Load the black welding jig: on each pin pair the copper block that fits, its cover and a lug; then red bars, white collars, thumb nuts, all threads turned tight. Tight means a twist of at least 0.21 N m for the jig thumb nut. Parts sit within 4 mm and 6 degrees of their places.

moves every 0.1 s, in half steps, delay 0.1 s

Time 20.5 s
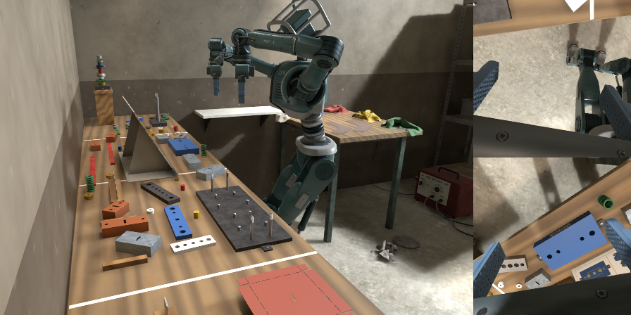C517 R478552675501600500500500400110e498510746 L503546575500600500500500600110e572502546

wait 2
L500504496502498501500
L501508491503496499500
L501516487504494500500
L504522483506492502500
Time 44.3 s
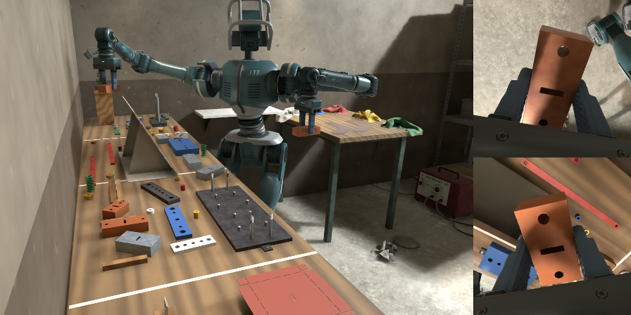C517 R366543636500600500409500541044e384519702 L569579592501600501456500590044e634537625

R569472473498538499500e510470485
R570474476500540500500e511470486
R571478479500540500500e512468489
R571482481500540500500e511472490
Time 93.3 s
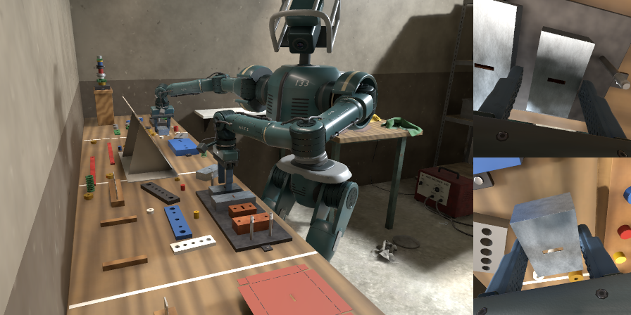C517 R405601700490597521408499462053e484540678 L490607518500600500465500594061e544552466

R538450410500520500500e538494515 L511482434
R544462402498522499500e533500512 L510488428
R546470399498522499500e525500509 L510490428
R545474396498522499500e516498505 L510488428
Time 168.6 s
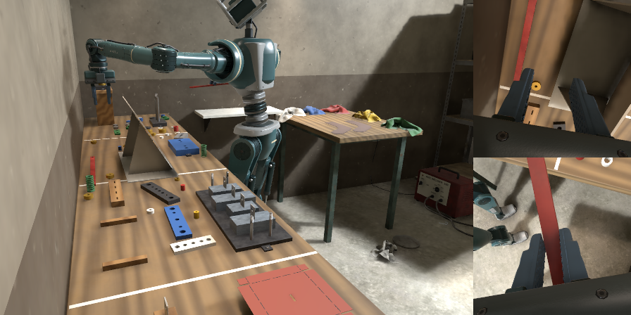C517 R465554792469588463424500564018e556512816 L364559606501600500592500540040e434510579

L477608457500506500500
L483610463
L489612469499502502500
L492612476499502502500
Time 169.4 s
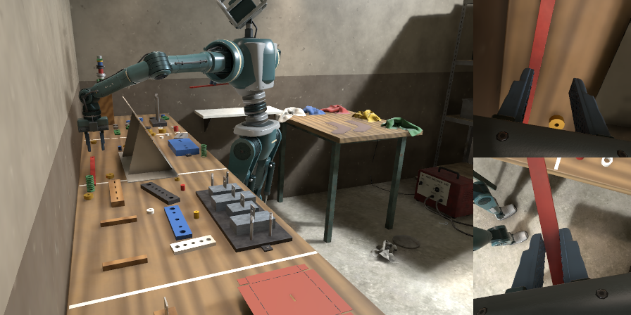C517 R465554792469588463424501564018e556512816 L359603594501600500593499536040e427516585

L500538500
hold
hold
hold
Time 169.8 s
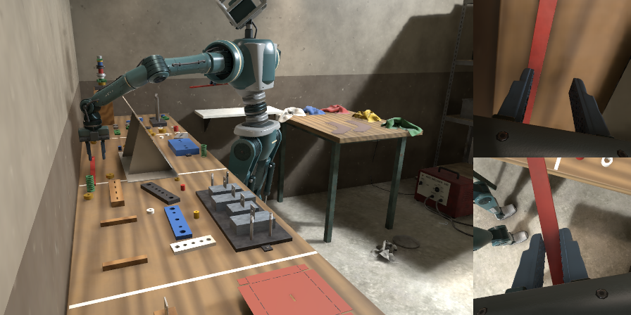C517 R465554792469588463424500564018e556513816 L358610594500600500593500536040e424519588

hold
L488520492497500501500
L478540486
L481546488
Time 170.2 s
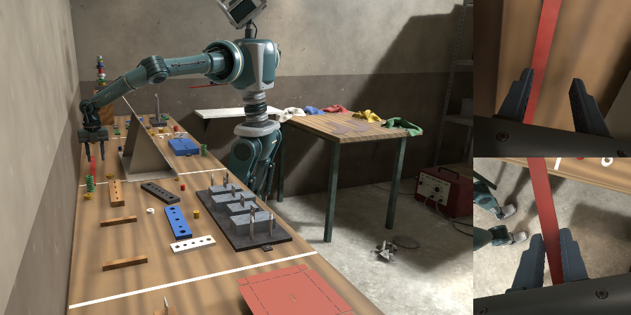C517 R465554792469588463424500564018e556513816 L356614592500600499593500536040e422521591

L490538494
L497528498
L500518500
L500510500
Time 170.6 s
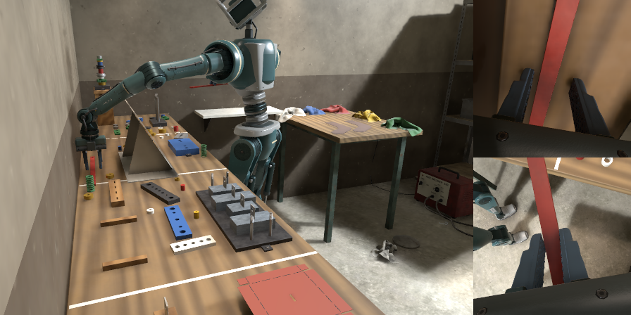C517 R465554792469588463424500564018e556513816 L355620591500600499593500536040e420525595

hold
L500500500
hold
L500500500500502500460
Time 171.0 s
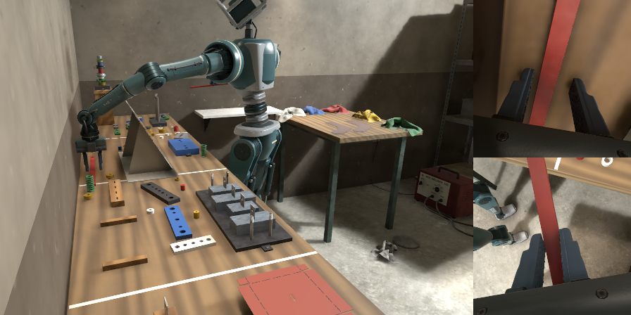C517 R465554792469588463424501564018e556513816 L355621591500600499593501536040e419526595

hold
L500500500500500500500
hold
hold
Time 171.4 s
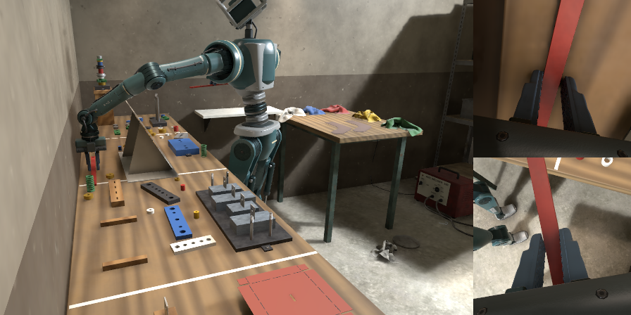C517 R465554792469588463424501564018e556513816 L355621591500600498594501535018e419526595

hold
R498494499 L501496498
R487476491500502500500 L501480498
R470456481500504500500 L501458498
R449448465500506500500 L500438500
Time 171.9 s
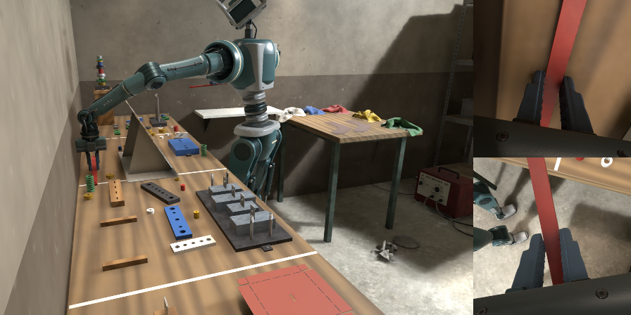C517 R463551791469588463424501565018e553512816 L355618591500600498594501535018e420524593

R430450453499508502500 L502424501e516458472
R416456446499510502500 L502416501
R409462442499512502500 L502412501
R408468439499512502500e397470494 L503412502500500500500
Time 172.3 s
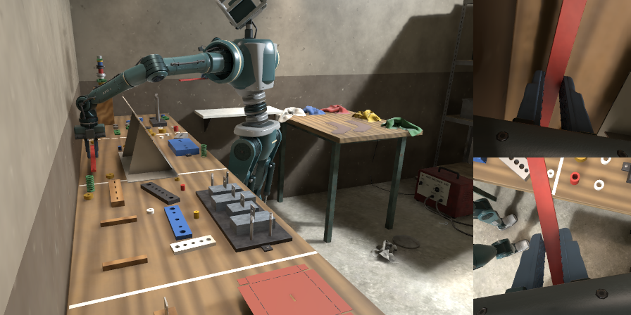C517 R451543783467588465428501569018e541508818 L355605592500600498594501535018e423517589

R409472437499512502500e402468487 L505410503
R408474439501512503500e401470480 L508412503
R408478439499512502500e398472470 L510412504
R407480441499510502500 L513412506
